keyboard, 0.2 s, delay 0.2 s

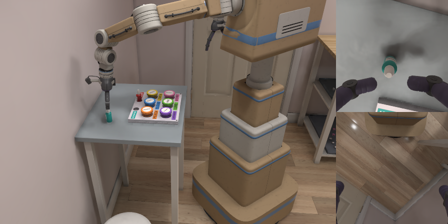R 269 621 1647, 1 100 -2, -84 0 -54, 126, tips 0 -74 146, 0 74 147. L -281 699 1136, -8 100 -1, -18 0 98, 36, tips 0 27 130, 0 -26 130. Base. Camera 1559, -1 54 84, 100 2 0

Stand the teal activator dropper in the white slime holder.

L> a1 s1
